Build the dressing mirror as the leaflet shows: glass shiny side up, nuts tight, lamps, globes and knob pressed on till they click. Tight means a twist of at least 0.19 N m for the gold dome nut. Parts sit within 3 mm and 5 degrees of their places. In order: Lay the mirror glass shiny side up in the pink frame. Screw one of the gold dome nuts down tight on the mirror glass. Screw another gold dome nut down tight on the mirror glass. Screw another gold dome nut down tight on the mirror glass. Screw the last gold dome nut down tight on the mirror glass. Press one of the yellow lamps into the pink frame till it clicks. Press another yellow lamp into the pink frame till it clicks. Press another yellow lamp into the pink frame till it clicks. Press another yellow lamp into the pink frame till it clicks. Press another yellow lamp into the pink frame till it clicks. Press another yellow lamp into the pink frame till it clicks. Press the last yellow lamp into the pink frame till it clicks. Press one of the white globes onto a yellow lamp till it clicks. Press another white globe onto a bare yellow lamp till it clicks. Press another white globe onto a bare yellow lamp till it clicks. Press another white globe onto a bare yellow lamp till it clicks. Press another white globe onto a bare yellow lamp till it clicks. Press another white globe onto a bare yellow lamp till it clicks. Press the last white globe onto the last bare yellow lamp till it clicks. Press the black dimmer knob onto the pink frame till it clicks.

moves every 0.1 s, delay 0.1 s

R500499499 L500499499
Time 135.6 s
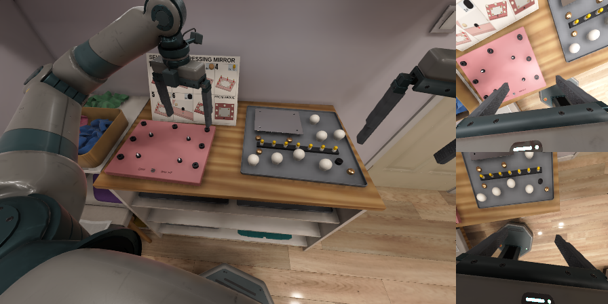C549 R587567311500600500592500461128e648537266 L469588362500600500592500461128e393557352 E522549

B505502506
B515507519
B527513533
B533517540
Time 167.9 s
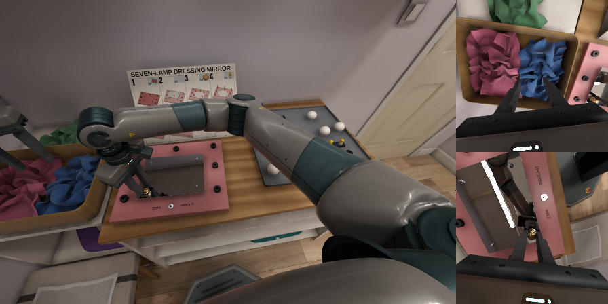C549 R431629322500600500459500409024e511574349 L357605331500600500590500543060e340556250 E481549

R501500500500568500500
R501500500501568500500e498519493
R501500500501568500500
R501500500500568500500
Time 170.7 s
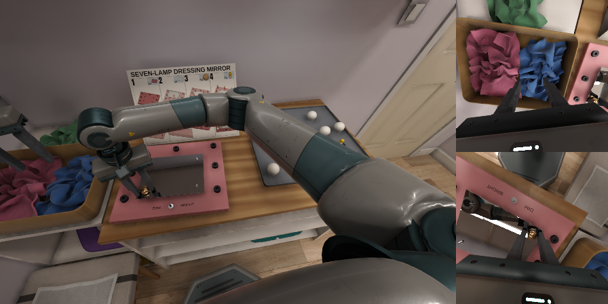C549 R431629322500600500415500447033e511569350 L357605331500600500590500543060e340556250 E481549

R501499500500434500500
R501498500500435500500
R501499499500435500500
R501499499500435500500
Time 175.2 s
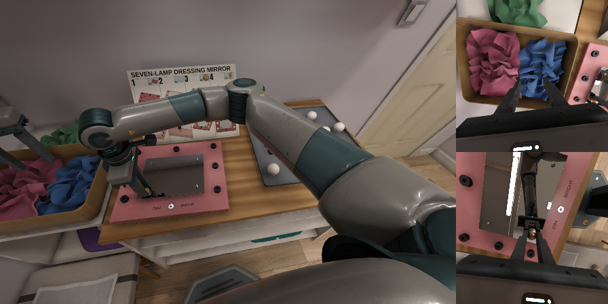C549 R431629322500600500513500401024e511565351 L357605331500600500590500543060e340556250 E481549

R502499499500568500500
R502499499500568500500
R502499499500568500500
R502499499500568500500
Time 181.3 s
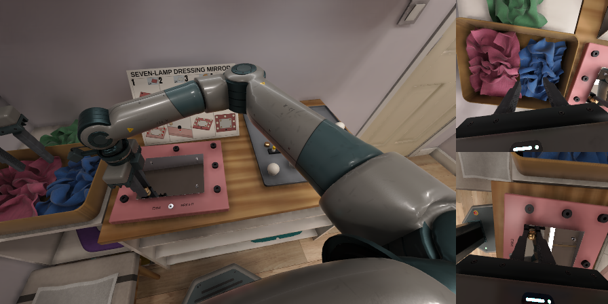C549 R431629322500600500499500600023e511556352 L357605331500600500590500543060e340556250 E481549

R501499499500566500500
R501499499500568500500
R501499499500568500500e499508499
R501499500500568500500
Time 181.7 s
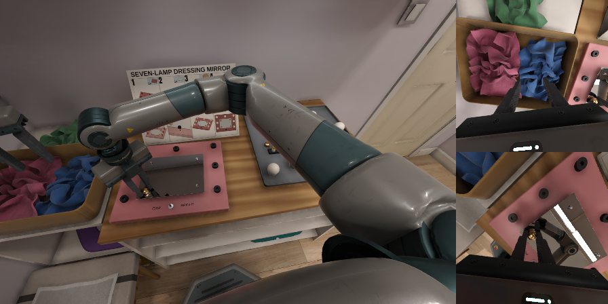C549 R431629322500600500570500571023e511557352 L357605331500600500590500543060e340556250 E481549

R501499500500568500500
R501499500500568500500
R501499500501568500500
R501499500501568500500
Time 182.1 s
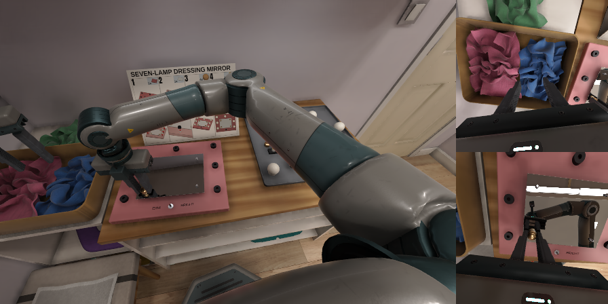C549 R431629322500600500600500496023e511559352 L357604331500600500590500543060e340556250 E481549

R501499499500568500500
R501499499500568500500
R501499499500568500500e501511499
R501499499500568500500
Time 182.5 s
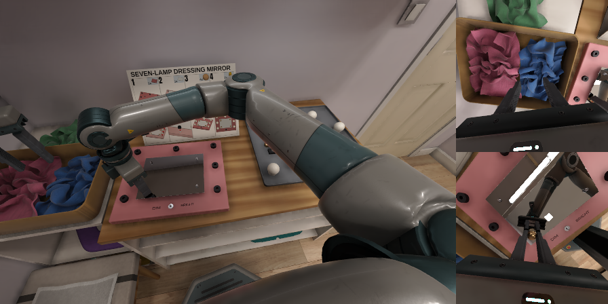C549 R431629322500600500565500424023e511561352 L357604331500600500590500543060e340556250 E481549

R501499499500568500500
R501499499500568500500
R501499499500568500500
R501499499500568500500
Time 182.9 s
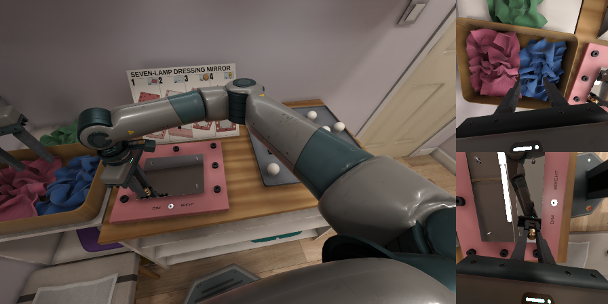C549 R431629322500600500487500401023e511564351 L357605331500600500590500543060e340556250 E481549

R501499500501568500500
R501499500501568500500
R501499500501568500500
R501499499500568500500
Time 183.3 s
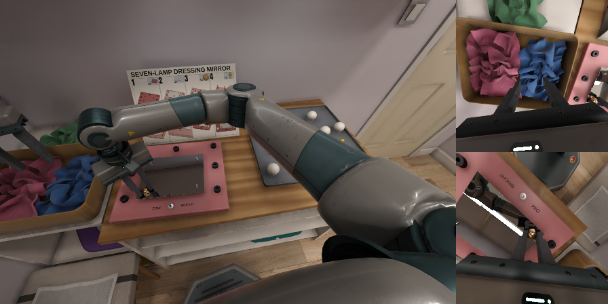C549 R431629322500600500418500442023e511567351 L357605331500600500590500543060e340556250 E481549

R501499499500568500500e498515496
R501499499500568500500
R501499499501568500500
R501499499501568500500
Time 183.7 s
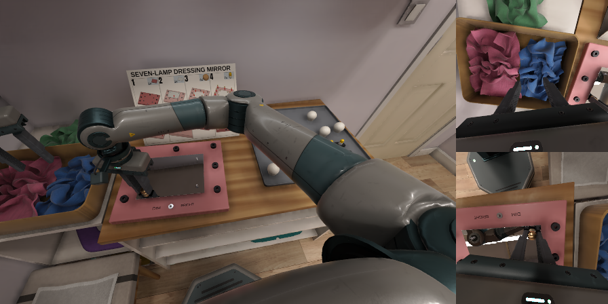C549 R431629322500600500402500521023e511572350 L357605331500600500590500543060e340556250 E481549

R501499499500564500500
R501499499500545500500
hold
hold
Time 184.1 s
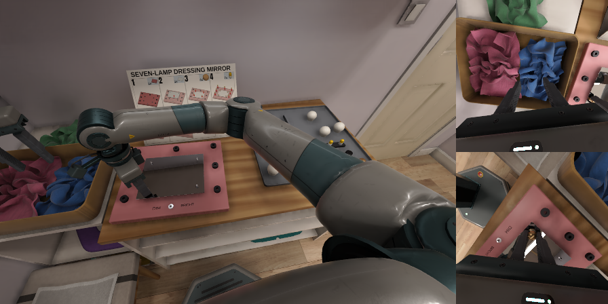C549 R431629322500600500437500578023e510576349 L357605331500600500590500543060e340556250 E481549

hold
hold
R501499500500500501515
R501499500500500501510
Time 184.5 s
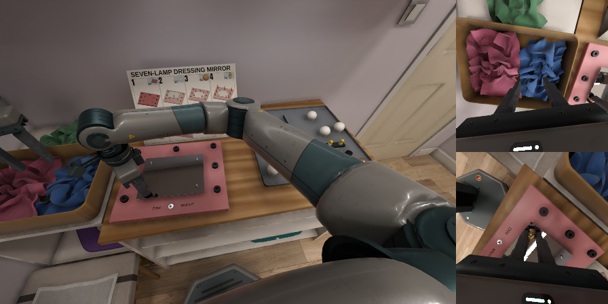C549 R431629322500600500439500580028e510576349 L357605331500600500590500543060e340556250 E481549

R502499500500499500500
R502499499500492500500
R501499499500483500500
R501499499500465500500
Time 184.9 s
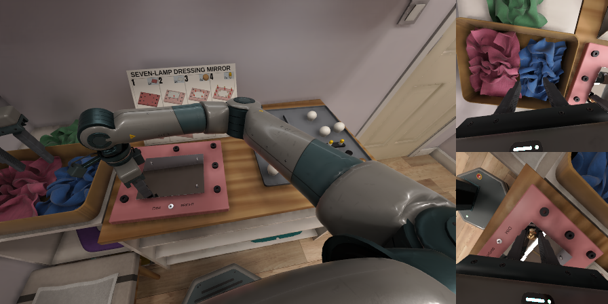C549 R432629322500600500435500576033e511576349 L357605331500600500590500543060e340556250 E481549

R501499499500449500500
R501499499500439500500
R501499500500435500500
R501499500500434500500
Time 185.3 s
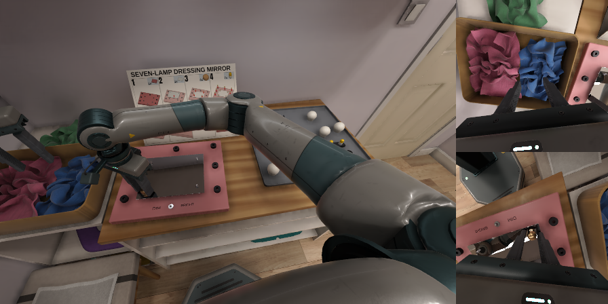C549 R431629322500600500403500526033e511573350 L357605331500600500590500543060e340556250 E481549

R502499500500434500500
R501499499500434500500
R502499499500434500500
R501499499500434500500
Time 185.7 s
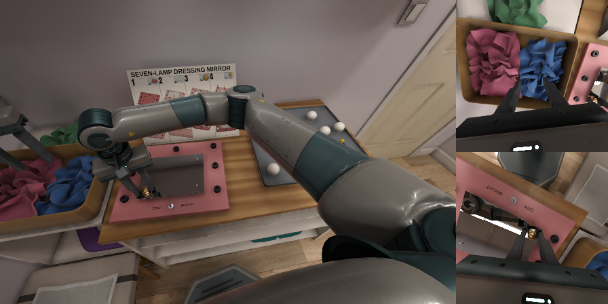C549 R432630322500600501415501448033e511568351 L357605331500600500590500543060e340556250 E481549

R501498499500434500500
R501499499499434500500
R501499499499434500500
R501499500500434500500
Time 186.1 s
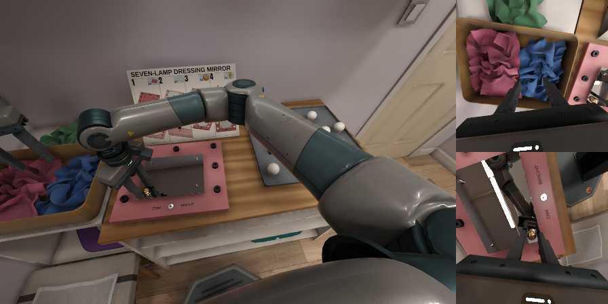C549 R431629322500600500478500402033e511565351 L357605331500600500590500543060e340556250 E481549

R501499500500433500500
R501499499500433500500
R501499499499434500500
R501499500500434500500
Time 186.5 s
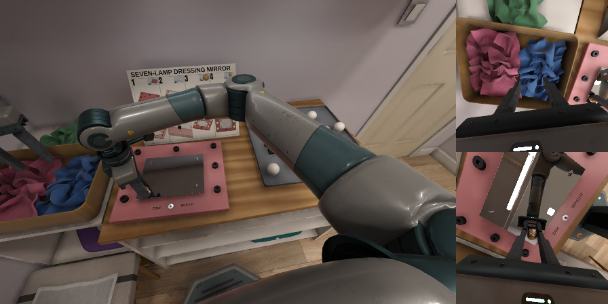C549 R431629322500600500556500417033e511562351 L357605331500600500590500543060e340556250 E481549

R501499500500434500500
R502499499500434500500
R502499499500434500500
R502499499500434500500
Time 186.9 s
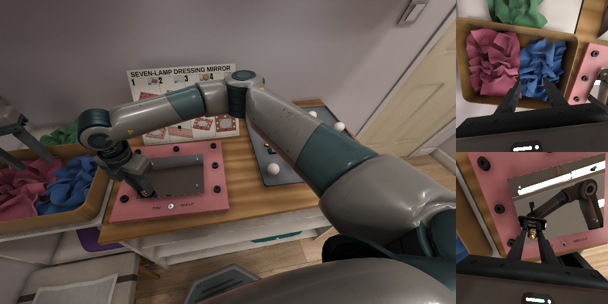C549 R431629322500600501599500483033e511560352 L357605331500600500590500543060e340556250 E481549

R501499500500434500500
R501499500500434500500
R501499500500434500500
R501499499500433500500
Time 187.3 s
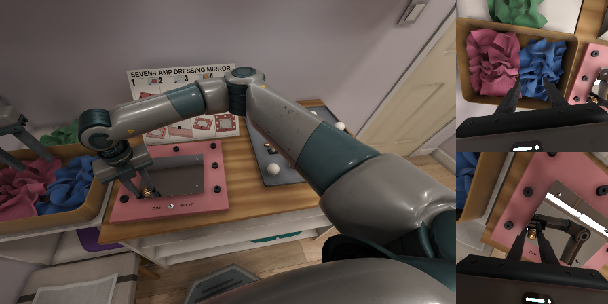C549 R431629322500600500580500559033e511558352 L357605331500600500590500543060e340556250 E481549

R501499499500433500500
R501499499500434500500
R501499499500438500500
R501499499500456500500
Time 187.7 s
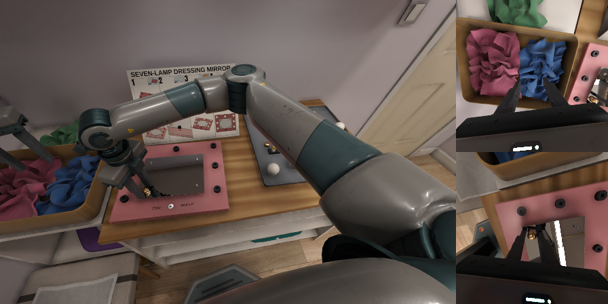C549 R431629322500600500513500599033e511556352 L357605331500600500590500543060e340556250 E481549

hold
hold
R501499500500499500467
hold
